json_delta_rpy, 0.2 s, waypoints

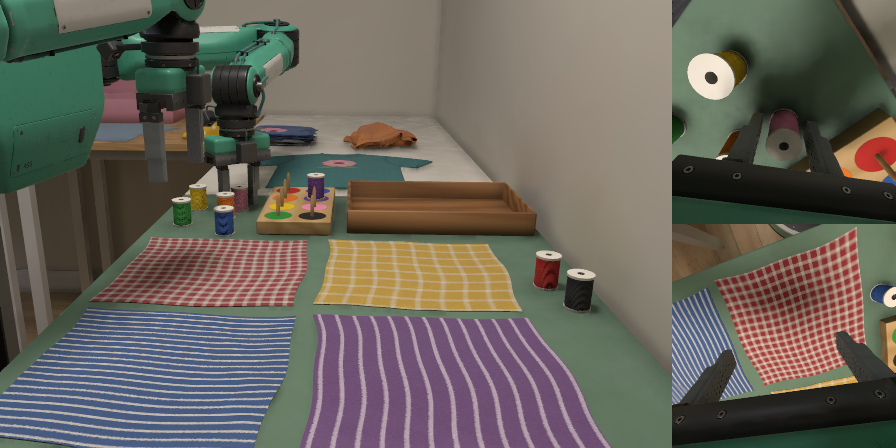R 452 -215 156, 0 0 -100, 0 100 0, 110. L 426 106 20, 0 0 -100, 70 71 0, 45. Base. Camera 788 -974 321, -16 94 -29, 99 17 1

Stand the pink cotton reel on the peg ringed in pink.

{"right": {"position": {"x": 0.1, "y": 0.0, "z": 0.0}, "rotation": {"roll": 0.0, "pitch": -0.1, "yaw": 0.0}}, "left": {"position": {"x": -0.1, "y": 0.1, "z": 0.0}, "grip": 0.36}}
